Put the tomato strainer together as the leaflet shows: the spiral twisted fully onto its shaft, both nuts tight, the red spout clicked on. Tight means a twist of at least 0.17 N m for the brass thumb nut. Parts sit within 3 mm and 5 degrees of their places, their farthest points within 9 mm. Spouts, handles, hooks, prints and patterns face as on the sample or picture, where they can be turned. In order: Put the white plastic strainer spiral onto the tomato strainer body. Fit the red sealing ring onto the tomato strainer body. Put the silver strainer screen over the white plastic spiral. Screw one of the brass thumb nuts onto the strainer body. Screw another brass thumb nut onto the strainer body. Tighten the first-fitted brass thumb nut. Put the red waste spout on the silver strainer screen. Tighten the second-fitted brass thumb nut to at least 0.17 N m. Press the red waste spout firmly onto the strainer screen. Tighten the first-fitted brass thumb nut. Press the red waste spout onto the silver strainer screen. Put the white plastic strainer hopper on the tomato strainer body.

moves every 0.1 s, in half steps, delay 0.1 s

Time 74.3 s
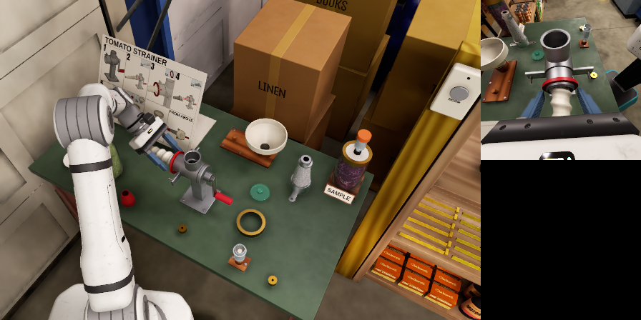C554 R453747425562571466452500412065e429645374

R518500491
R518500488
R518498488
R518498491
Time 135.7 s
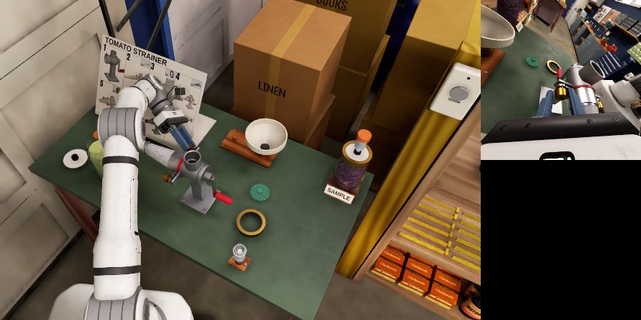C554 R465745436558540429463435433030e436676396

hold
hold
R500500500502500499500
R500500500507500496500
R500500500518500491500
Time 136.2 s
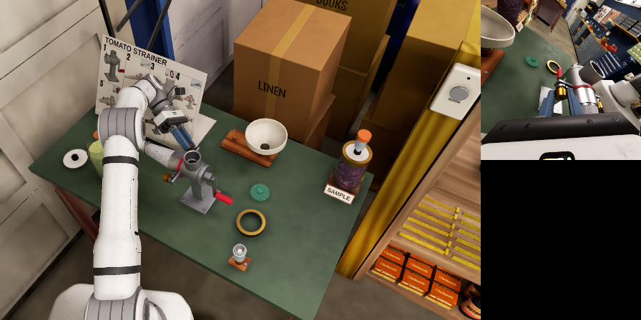C554 R465745436558540429463435433024e436676396

R500500500533500481500
R500500500547500474500
R500500500553500471500
R500500500551500472500
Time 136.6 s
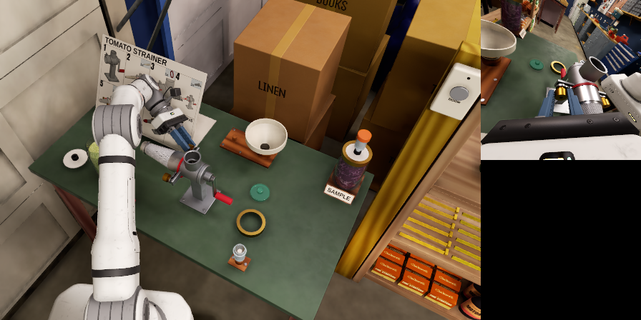C554 R465745436563546437458452423024e435669393

R500500500542500477500
R500498500531500485500
R500498500518500491504
hold
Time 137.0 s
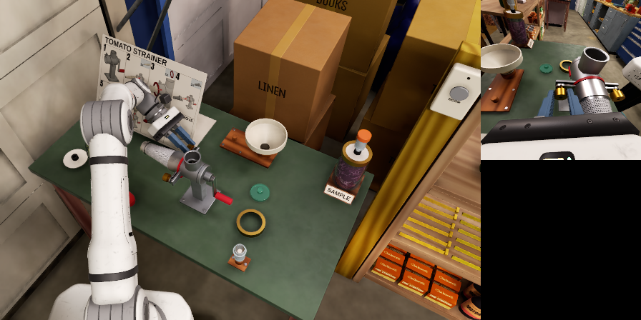C554 R465746436569552450453480414025e432662388

hold
hold
hold
R500498500505500497510
